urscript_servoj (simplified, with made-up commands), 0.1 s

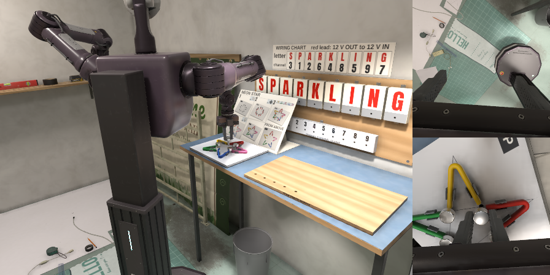R joints 92 16 -115 70 -68 10 -73, 560 -114 61, 0 0 -100, 61 -79 0, 25. L joints 17 135 -18 115 -73 40 108, 327 463 331, 0 0 -100, 0 -100 0, 110. Torso joints 803. Base. Camera -777 -601 571, 86 40 -33, 40 -91 -5
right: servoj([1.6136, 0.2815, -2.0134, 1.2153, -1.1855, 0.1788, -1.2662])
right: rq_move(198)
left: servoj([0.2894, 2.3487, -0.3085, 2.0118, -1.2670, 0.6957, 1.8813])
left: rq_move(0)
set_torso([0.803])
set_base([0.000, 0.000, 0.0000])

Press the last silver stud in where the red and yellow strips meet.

right: servoj([1.5971, 0.2746, -2.0187, 1.2016, -1.1712, 0.1717, -1.2691])
right: rq_move(255)
left: servoj([0.2902, 2.3507, -0.3074, 2.0115, -1.2686, 0.6978, 1.8808])
set_base([0.000, 0.000, -0.0001])
